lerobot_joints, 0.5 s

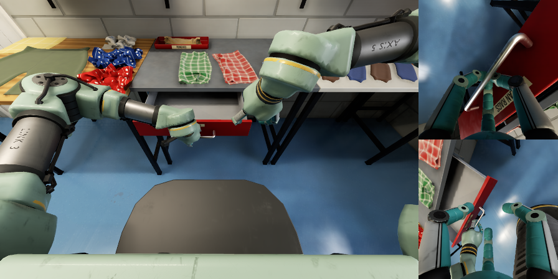R joints 115 34 -97 135 -133 104 69, 446 -122 889, 50 0 -87, -87 0 -50, 60, tips 0 -38 147, 32 19 147, -33 19 146. L joints 90 24 -110 116 -157 91 134, 522 78 691, 50 0 -87, 43 87 25, 0, tips 0 6 146, 6 -4 145, -4 -3 145. Torso joints 176. Base. Head 0 52. Camera 102 0 1205, 62 0 -79, 0 -100 0
{"right_j1.pos": 114.8, "right_j2.pos": 34.4, "right_j3.pos": -97.4, "right_j4.pos": 134.9, "right_j5.pos": -133.0, "right_j6.pos": 103.9, "right_j7.pos": 68.8, "right_grip.pos": 42, "right_thumb_x.pos": 0.0, "right_thumb_y.pos": -38.1, "right_thumb_z.pos": 147.2, "right_index_x.pos": 32.2, "right_index_y.pos": 19.1, "right_index_z.pos": 146.8, "right_middle_x.pos": -33.0, "right_middle_y.pos": 19.1, "right_middle_z.pos": 146.1, "left_j1.pos": 89.6, "left_j2.pos": 24.4, "left_j3.pos": -109.8, "left_j4.pos": 115.8, "left_j5.pos": -157.3, "left_j6.pos": 91.1, "left_j7.pos": 134.5, "left_grip.pos": 0, "left_thumb_x.pos": 0.0, "left_thumb_y.pos": 6.3, "left_thumb_z.pos": 146.1, "left_index_x.pos": 6.1, "left_index_y.pos": -3.9, "left_index_z.pos": 145.4, "left_middle_x.pos": -4.1, "left_middle_y.pos": -2.6, "left_middle_z.pos": 144.9, "t1.pos": 175.6, "forward.pos": 0.0, "left.pos": 0.0, "turn_left.pos": 0.0, "pan.pos": 0.1, "tilt.pos": 51.6}

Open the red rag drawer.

{"right_j1.pos": 114.8, "right_j2.pos": 34.4, "right_j3.pos": -97.4, "right_j4.pos": 134.9, "right_j5.pos": -133.0, "right_j6.pos": 103.9, "right_j7.pos": 68.9, "right_grip.pos": 43, "right_thumb_x.pos": 0.0, "right_thumb_y.pos": -38.1, "right_thumb_z.pos": 147.2, "right_index_x.pos": 32.3, "right_index_y.pos": 19.3, "right_index_z.pos": 146.8, "right_middle_x.pos": -33.1, "right_middle_y.pos": 19.2, "right_middle_z.pos": 146.1, "left_j1.pos": 89.9, "left_j2.pos": 24.4, "left_j3.pos": -110.1, "left_j4.pos": 119.3, "left_j5.pos": -158.9, "left_j6.pos": 93.5, "left_j7.pos": 136.4, "left_grip.pos": 18, "left_thumb_x.pos": 0.0, "left_thumb_y.pos": -16.5, "left_thumb_z.pos": 130.4, "left_index_x.pos": -19.2, "left_index_y.pos": 11.5, "left_index_z.pos": 123.9, "left_middle_x.pos": 20.3, "left_middle_y.pos": 11.8, "left_middle_z.pos": 123.7, "t1.pos": 175.8, "forward.pos": -0.1, "left.pos": -0.1, "turn_left.pos": 0.0, "pan.pos": 0.1, "tilt.pos": 51.5}
